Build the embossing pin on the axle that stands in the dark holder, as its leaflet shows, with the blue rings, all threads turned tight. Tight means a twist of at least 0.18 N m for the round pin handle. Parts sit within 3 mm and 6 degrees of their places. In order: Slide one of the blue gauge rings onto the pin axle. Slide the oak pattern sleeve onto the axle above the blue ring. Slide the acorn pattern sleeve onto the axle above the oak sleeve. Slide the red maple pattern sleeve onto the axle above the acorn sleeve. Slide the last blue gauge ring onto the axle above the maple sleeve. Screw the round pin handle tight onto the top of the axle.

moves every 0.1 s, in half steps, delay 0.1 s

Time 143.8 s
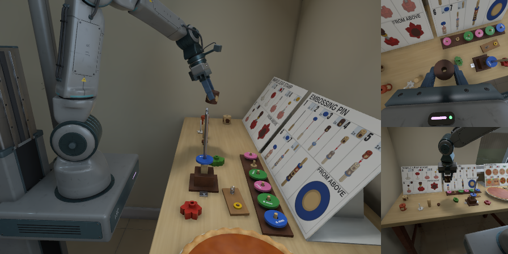C520 R520544451544589484470498405043e434467399

R475468414496534493500
R477466403495536492500
R483466397495538489500
R487466400494536487500
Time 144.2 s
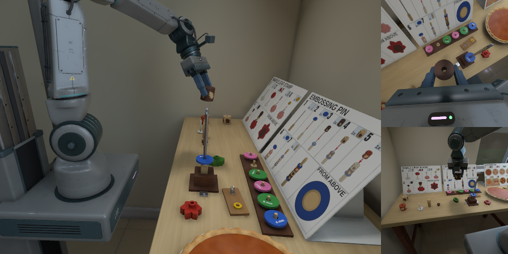C520 R516538434543586472449498414043e425466396

R491472414495530489500
R495478432496522490500
R500486458499514494500
R499492475498508497500
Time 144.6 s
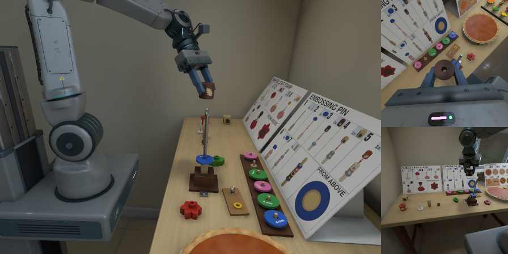C520 R514533416542582461432500427043e416467395

R500496488499504498500
R500498496
R499498498
hold
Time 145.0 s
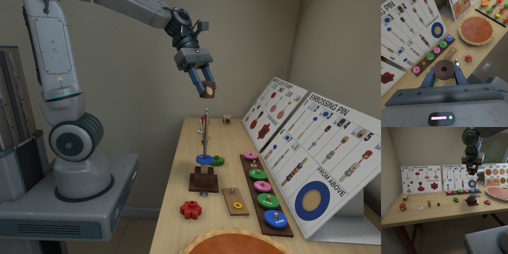C520 R514531413542581459429501430043e414467394

R500500500
hold
R501500497
R499502479
R498502459
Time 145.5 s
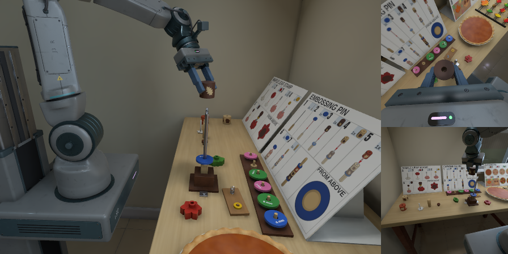C520 R514531412542581459429501430043e414467394

R497502443
R496506441
R499510456
R499514475
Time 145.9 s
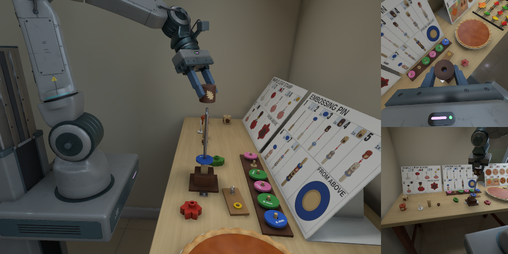C520 R514533401542581459429502430043e409467394

R501518490
R501520497
R500520500
R500520500
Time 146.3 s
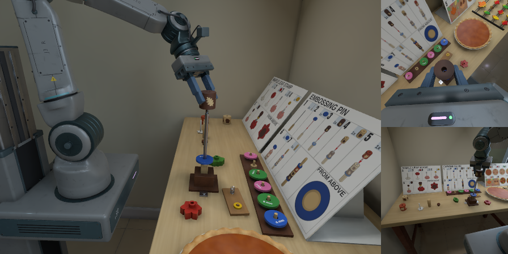C520 R514536399542580458429501430043e409467393

R500520500
R500522500
R500536500
R500552500
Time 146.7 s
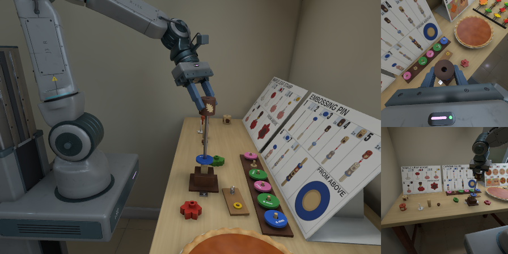C520 R514543399542580458429501430043e411467394

R500570500
R500584500
R500590500
R500590500
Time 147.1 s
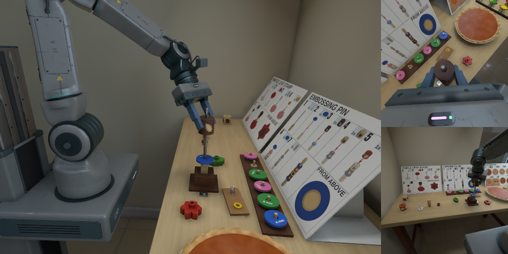C520 R514559398542580458428501430043e419466395

R498582501
R498572501
R499550503
R500530500
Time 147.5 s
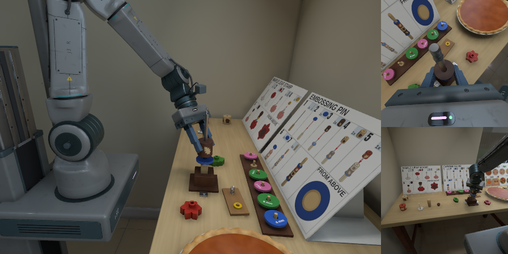C520 R514574399542580458428501430043e431467396

R500514500
hold
hold
hold
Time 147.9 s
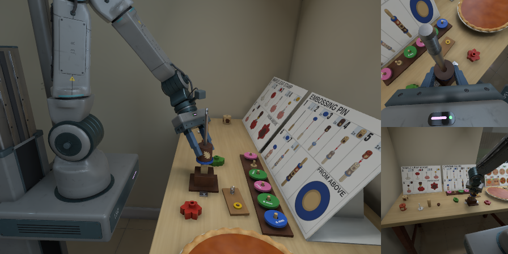C520 R514576399543580458428501430043e433467396

R500502500501500502521
hold
hold
hold
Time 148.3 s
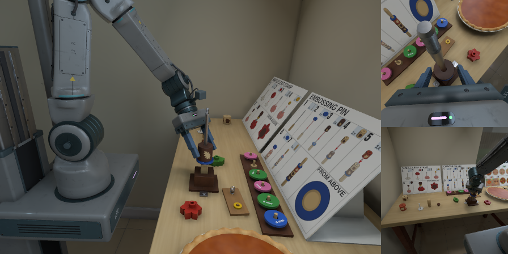C520 R514576399542581458428501430064e433467396

hold
hold
R490484511
R480470524
R471470549
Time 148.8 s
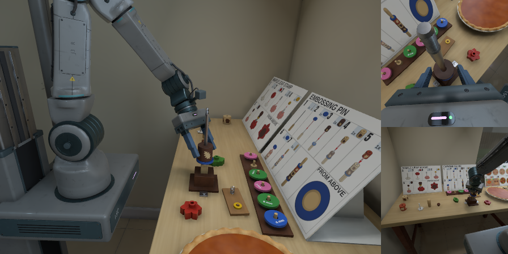C520 R513574400542581458428501430064e429467396

R471482570
R473494590
R475500600
R484502607
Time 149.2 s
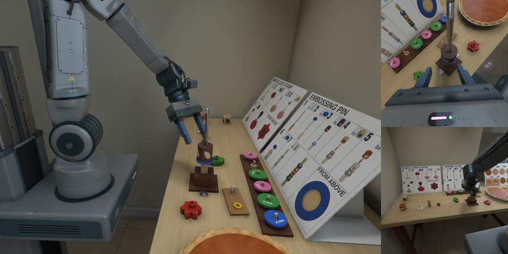C520 R506571416542581458428501430064e431467398

R494504607
R504508608501492502500
R513510608502480503500
R524510607503472505500
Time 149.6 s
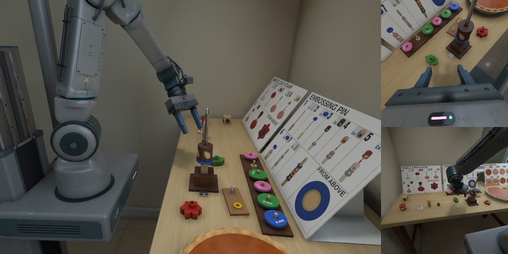C520 R505572439543581460431500427064e445470405

R533510606505468504500
R543512603505466504500
R548510600504466502500
R554512598504466502500e564534531
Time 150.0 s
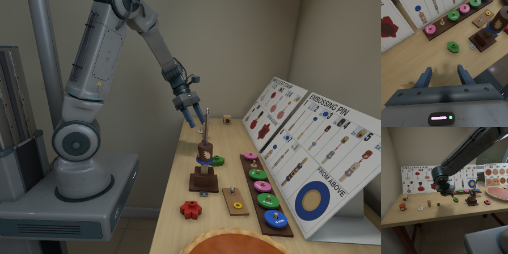C520 R512574461548584472450500414064e458475412

R557512599503466501500
R558512596503466501500
R556512597502466499500
R554510598501468497500
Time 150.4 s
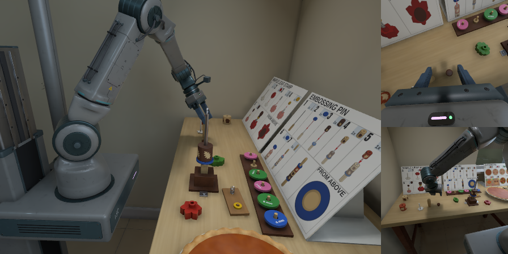C520 R524576482552585486472501404064e470484419

R552510599502468496500
R550510599502468496500
R550510599502468496500
R547510602501470494500
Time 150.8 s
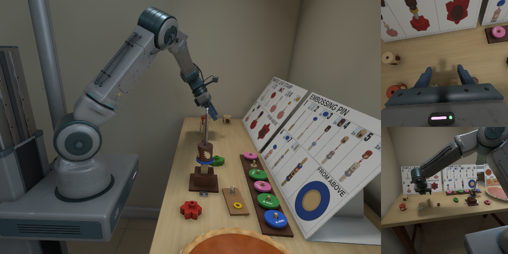C520 R534579503555584498494502400064e479494429

R546510604501472494500
R543508603501472494500
R540508602500472493500e526570552
R538508603502474492500
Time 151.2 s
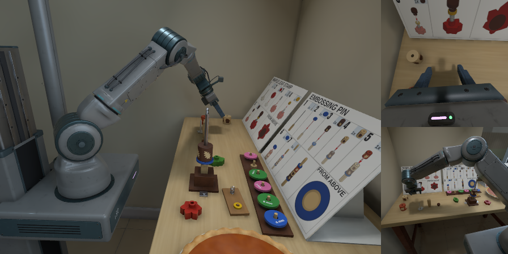C520 R542581522556582509512502401064e484504438

R536508600502476492500
R530504583500478493500
R521502560500484493500
R514500538501490494500
